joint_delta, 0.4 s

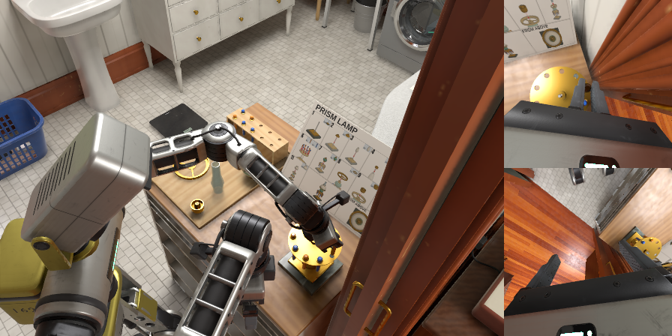R joints 133 30 -102 95 -52 97 -117, 388 -110 399, 0 0 -100, 0 100 0, 110. L joints 92 21 -89 77 -118 79 68, 622 101 224, 52 9 -85, 17 -99 0, 12. Torso joints 445. Base. Camera 378 -453 1151, 3 66 -75, 100 -5 0

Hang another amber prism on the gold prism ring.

L451499477499459458526490 B500500500
